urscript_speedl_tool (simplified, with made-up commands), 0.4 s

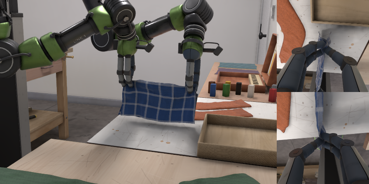R -31 208 1017, 1 100 3, -30 3 -95, 0, tips 0 -8 145, 12 5 147, -12 5 146. L 161 210 956, 1 100 3, -30 3 -95, 0, tips 0 8 145, 12 -4 146, -12 -4 147. Base. Camera 1160, 0 23 97, 100 -1 0

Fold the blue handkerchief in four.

right: speedl(in_tool([0.001, 0.116, 0.107, 0.46, 0.01, 0.00]), a=5)
right: rq_move(255)
right: set_thumb([0.000, 0.000, 0.000])
right: set_index([0.000, 0.000, 0.000])
right: set_middle([0.000, 0.000, 0.000])
left: speedl(in_tool([0.000, 0.115, 0.107, 0.46, 0.00, 0.00]), a=5)
left: rq_move(255)
left: set_thumb([0.000, 0.000, 0.000])
left: set_index([0.000, 0.000, 0.000])
left: set_middle([0.000, 0.000, 0.000])
set_base([0.000, 0.000, 0.000])
